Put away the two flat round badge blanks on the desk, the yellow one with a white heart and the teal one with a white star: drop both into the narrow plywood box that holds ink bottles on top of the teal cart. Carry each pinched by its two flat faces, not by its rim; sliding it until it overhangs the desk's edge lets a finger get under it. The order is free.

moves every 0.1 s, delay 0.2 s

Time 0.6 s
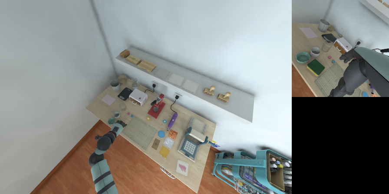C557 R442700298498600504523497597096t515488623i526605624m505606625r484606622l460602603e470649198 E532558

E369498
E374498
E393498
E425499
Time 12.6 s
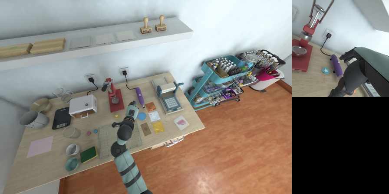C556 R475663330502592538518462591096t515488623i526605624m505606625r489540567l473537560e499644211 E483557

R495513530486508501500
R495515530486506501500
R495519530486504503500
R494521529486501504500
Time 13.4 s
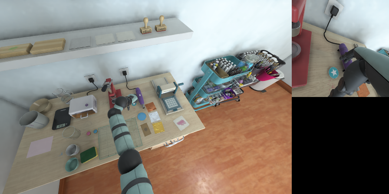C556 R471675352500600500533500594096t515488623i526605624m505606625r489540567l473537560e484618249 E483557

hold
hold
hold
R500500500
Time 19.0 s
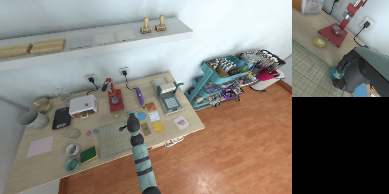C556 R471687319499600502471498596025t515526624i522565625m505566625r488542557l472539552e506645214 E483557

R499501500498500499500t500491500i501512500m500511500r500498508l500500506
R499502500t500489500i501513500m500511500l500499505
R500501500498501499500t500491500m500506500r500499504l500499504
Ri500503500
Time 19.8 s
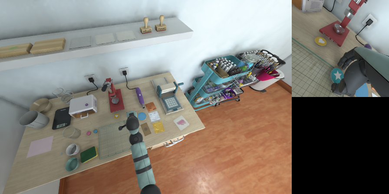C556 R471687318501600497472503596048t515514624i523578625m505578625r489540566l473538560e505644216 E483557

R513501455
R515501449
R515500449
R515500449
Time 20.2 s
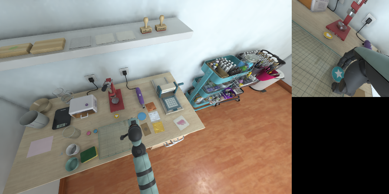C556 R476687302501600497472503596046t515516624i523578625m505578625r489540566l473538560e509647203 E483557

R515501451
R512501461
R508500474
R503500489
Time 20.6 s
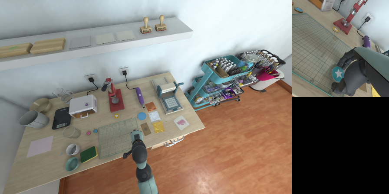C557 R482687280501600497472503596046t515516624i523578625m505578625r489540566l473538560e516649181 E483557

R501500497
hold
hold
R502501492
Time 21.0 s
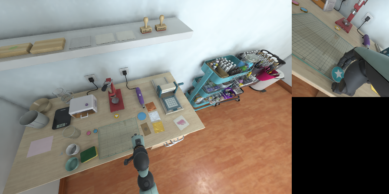C556 R484687275501600497472503596046t515516624i523578625m505578625r489540566l473538560e519648173 E483557

R505500485
R506500481
R505501483
R504501486
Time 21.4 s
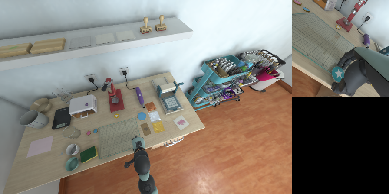C556 R485687271501600497472503596046t515516624i523578625m505578625r489540566l473538560e520647170 E483557

R504501488
R503501491
R502501494
R501500498i500500501
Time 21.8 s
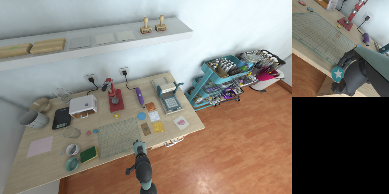C556 R487687265501600497472503596046t515516624i523578625m505578625r489540566l473538560e522646163 E483557

R500498500
R500492501
R500488501
R500491500
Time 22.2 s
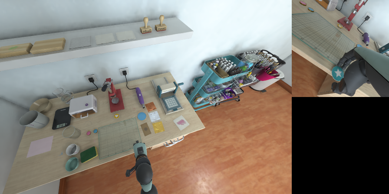C556 R487687264501600497472503596047t515516624i523578626m505578625r489540566l473538560e522645162 E483557

hold
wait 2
B499500500
B490500500
B475499500
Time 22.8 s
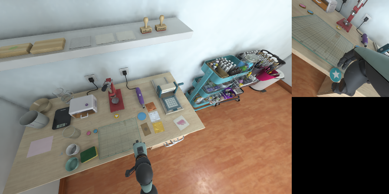C556 R487684264501600497472503596046t515516624i523578626m505578625r489540566l473538560e522646163 E483557

B461499501
R501501497 B455500501
B458500500
B468500500
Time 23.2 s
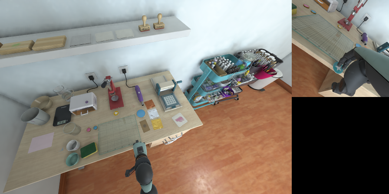C556 R487684264501600497472503596046t515516624i523578626m505578625r489540566l473538560e522646163 E483557

B484500500
hold
hold
hold
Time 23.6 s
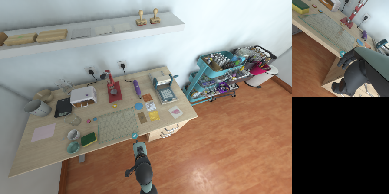C557 R487684264501600497472503596046t515516624i523578626m505578625r489540566l473538560e522645163 E483557

hold
hold
hold
hold
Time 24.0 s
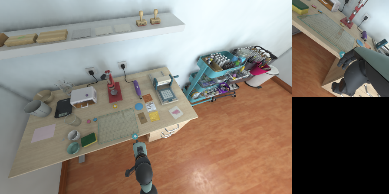C556 R487684264501600497472503596046t515516624i523578626m505578625r489540566l473538560e522646163 E483557

R499502504507500502500i500497499m500499500
R498504507514500504500i500498499m500499500
R498505506516500505500t500505500i500496499m500498500r500500499l500500499
R497505508517500505500t500501500i500499500m500499500r500501500l500499500
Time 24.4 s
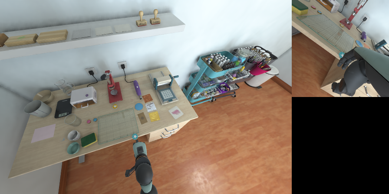C556 R487684265500600501472499596046t515516624i523577626m505578625r489540566l473538560e523645161 E483557

R497505509517500506500r500501500l500499500
R498505508517500506500t500504500i500498500m500497500r500500499l500500499
R498505508517500505500t500501500i500500501m500499500r500499500l500501500
R497505509517500505500t500505500i500498500m500498500r500500499l500501499
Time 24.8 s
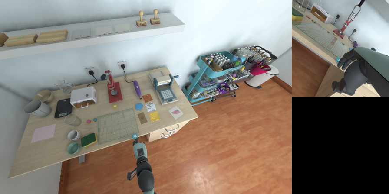C556 R485686270492596526473473592042t515518624i523574625m505576625r489541566l473537559e525642153 E483557

R497506509517500505500t500498500i500502500m500501500r500500501l500500501
R497506509517500505500
R497505509516500505500
R497505510516500505500
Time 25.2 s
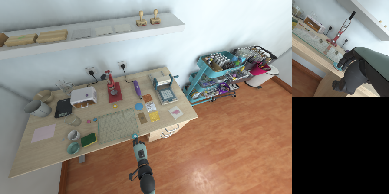C556 R484688274485585550476448582038t515521624i523573625m505574625r489540565l473538559e526641150 E483557

R497505510516500505500
R497504510516500505500
R497502512515500505500
R496501513513500504500
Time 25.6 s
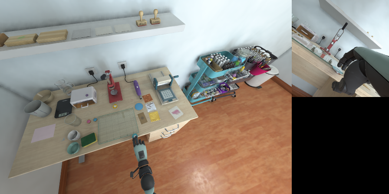C556 R482690279480569569480428567042t515518624i523575625m505575625r489540566l473537560e525643154 E483557

R497500509507500502500
hold
hold
Rt500501500i500499500m500499500
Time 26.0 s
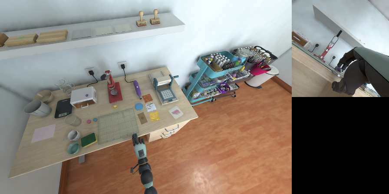C556 R481690284476555580485416552042t515518624i523575625m505575625r489540566l473537560e522645161 E483557

Rt500504500i500495500m500495500
hold
Rt500504500i500495500m500495500
Rt500503500i500495500m500495500
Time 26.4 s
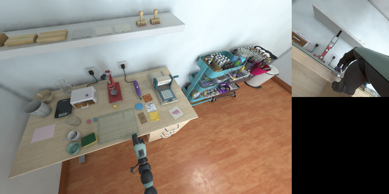C556 R481690284476555580485416552040t515519624i523574625m505574625r489540566l473537560e522645161 E483557

Rt500503500i500496500
Rt500503500i500495500m500495500
Rt500503500i500495500m500495500
Rt500503500i500495500
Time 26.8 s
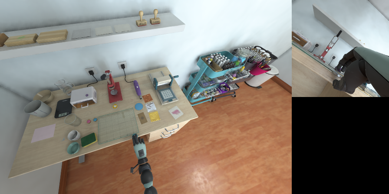C556 R481690284476555580485416553029t515524624i522568625m505568625r489540566l473537560e522645161 E483557

Rt500503500i500495500m500495500
Rt500503500i500495500m500495500
Rt500503500i500495500m500495500
Rt500504500i500495500m500495500
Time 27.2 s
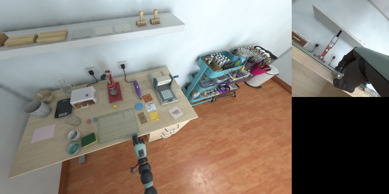C556 R481690284476555580485416553020t515527624i522562625m505562625r489540566l473537560e522645161 E483557

Rt500504500i500495500m500495500
Rt500504500i500495500m500495500
Rt500504500i499495500m500495500
Rt500501499i500498499m500499499
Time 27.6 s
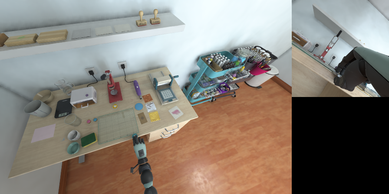C556 R481690284476555580485416553010t515531624i521556625m505556625r489540566l473537560e522645161 E483557

Rt500506498i500497498m500498498r500500499l500500499
Rt501510497i500496498m500496497r500500497l500500497
Rt501511497i500495498
R500499500m500494497r500500497
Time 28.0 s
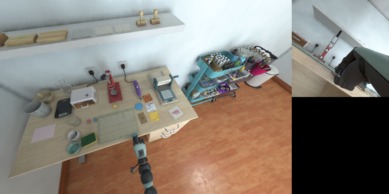C556 R481690284476555580485416552008t515531624i521554625m505554625r489540566l473537559e522645161 E483557

R500494499i500494498r500500497l500500498
R501488498499500500500l500500498
R503482499m500496499r500500497l500500498
R505476503499501499500i500494498r500500497l500500498
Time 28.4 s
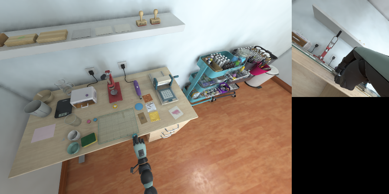C556 R481688284476555580485416552004t515534623i521553625m505553624r489540562l473537556e523645161 E483557

R509468510498503499500
R513463516499505500500m500496498r500501497l500501498
R518465520499506500500
R524470524499507500500
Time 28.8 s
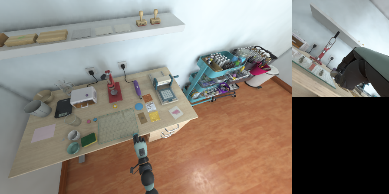C556 R484678286478557579485418555002t515535623i521553625m505552625r489540559l473537554e522644156 E483557

R528476528500508500500t500508498r500501499l500501499
R530482531501509500500
R530485531501509500500
R531487531500509500500t501508498i499494498r500501499l500501499
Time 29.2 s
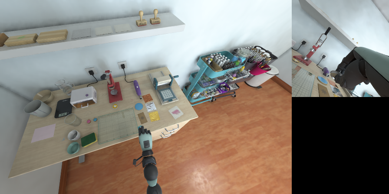C556 R494665296487558581491418557002t515535623i521553625m505552624r488541557l473538552e517645159 E483557

R531487531500509500500
R529488529500508500500
R518493517500505500500
hold
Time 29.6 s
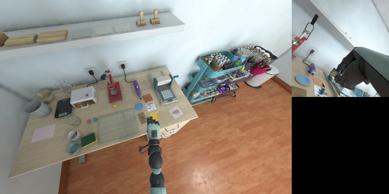C556 R509658310498557582499418557002t515535623i521553625m505552624r488543556l472540551e514648171 E483557

hold
R499500500
hold
B501497500
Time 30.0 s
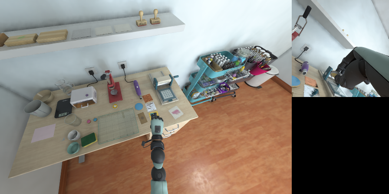C556 R513656315501557582501418557002t515535623i521553625m505552624r488543555l472540551e514648175 E483557

B503492500
B504486500
B505480500
B507474500
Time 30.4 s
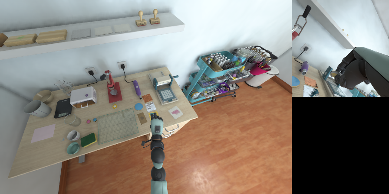C557 R513656315501557582502418557002t515535623i521553625m505552624r488543555l472540551e514648175 E483557

B508469500
B509465499
B511460499
B512455500
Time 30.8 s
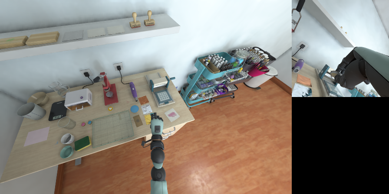C556 R513656315501557582501418557002t515535623i521553625m505552624r488543555l472540551e514648175 E483557

B513451500
B514447500
B515444500
B516440499
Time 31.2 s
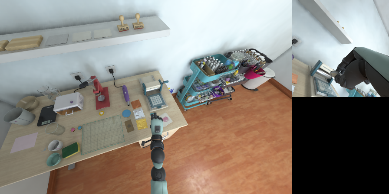C556 R513656315501557582501418557002t515535623i521553625m505552624r488543555l472540551e514648175 E483557

B517438499
B518435500
B518434500
Ri499493497m500497499 B518433499
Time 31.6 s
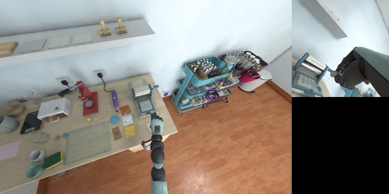C556 R513656315501557582501418557002t515535623i521553625m505552624r488543555l472540551e514648175 E483557

B518431499
B518430500
B519431500
B519432499
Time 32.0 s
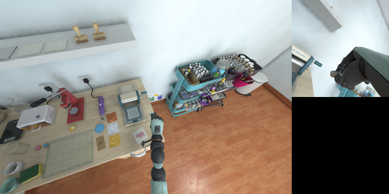C556 R513656315501557582501418557002t515535623i521552625m505552625r488543555l472540551e514648175 E483557

B518433499
B517434500
B517436500
B517438499
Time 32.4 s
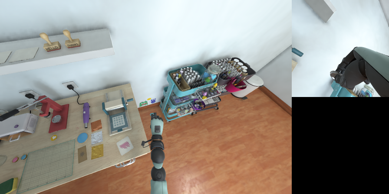C556 R513656315501557582501418557002t515535623i521552625m505552625r488543555l472540551e514648175 E483557

B516441499
B515445500
B514449500
B512452500
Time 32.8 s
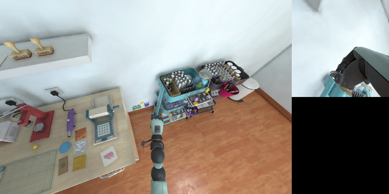C556 R513656315501557582501418557002t515535623i521552625m505552625r488543555l472540551e514648175 E483557

B511456500
B510461500
B509467499
B508471499
